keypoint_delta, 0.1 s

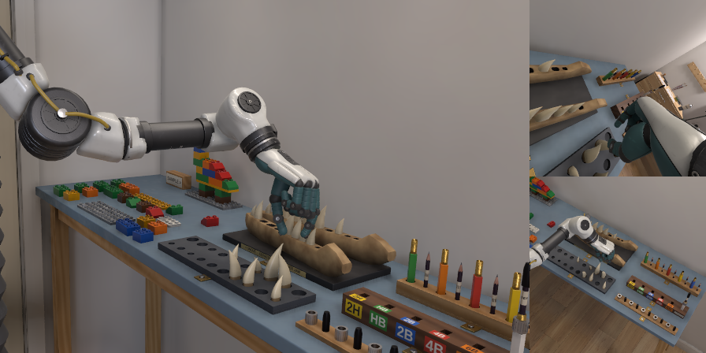R 63 287 969, -1 98 -18, 93 -5 -36, 12, tips 15 28 124, 15 66 126, 6 43 72, -10 41 65, -21 39 59. Base. Camera 1195, 1 20 98, 100 -4 0

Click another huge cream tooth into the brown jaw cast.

R494523477485498507486498489t500500500i500500500m500500502r500499501l500500500 B500500500
